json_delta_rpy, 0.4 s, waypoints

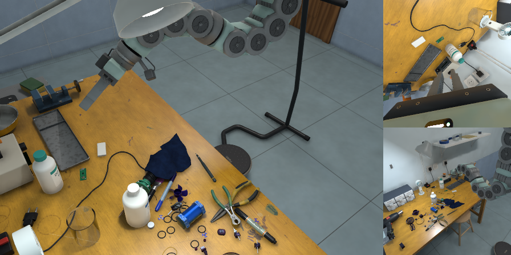R 658 -94 207, 73 -11 -68, 47 81 36, 23. Base. Camera 830 632 749, -43 -61 -67, -82 57 1

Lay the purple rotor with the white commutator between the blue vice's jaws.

{"arm": {"position": {"x": 3.3, "y": 145.3, "z": -0.1}, "rotation": {"roll": 25.4, "pitch": 4.1, "yaw": -5.4}}, "base": {"forward": 0.1, "left": 0.1, "turn_left": 0.0}}
